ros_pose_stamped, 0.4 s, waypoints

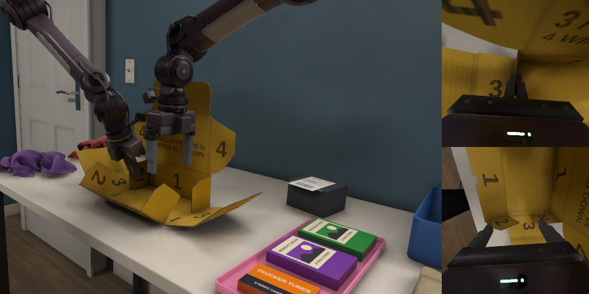R 327 -16 137, 1 2 -100, 100 3 1, 100. L 403 205 47, 40 0 -92, 0 -100 0, 2. Base. Camera -201 -568 330, 78 60 -19, 62 -78 6
right_pose: {position: {x: 0.3267, y: -0.0163, z: 0.1370}, orientation: {x: -0.698, y: -0.716, z: -0.007, w: 0.003}}
right_gripper: {position: 0.1003}
left_pose: {position: {x: 0.4026, y: 0.2054, z: 0.0468}, orientation: {x: -0.979, y: -0.002, z: -0.206, w: 0.001}}
left_gripper: {position: 0.0024}
base: {forward: 0.0000, left: 0.0000, turn_left: 0.000}

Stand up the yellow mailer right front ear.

right_pose: {position: {x: 0.3101, y: -0.0401, z: 0.1037}, orientation: {x: -0.695, y: -0.719, z: 0.000, w: 0.000}}
left_pose: {position: {x: 0.4005, y: 0.2058, z: 0.0393}, orientation: {x: -0.980, y: 0.001, z: -0.200, w: 0.001}}
left_gripper: {position: 0.0036}
base: {forward: 0.0000, left: -0.0001, turn_left: -0.001}
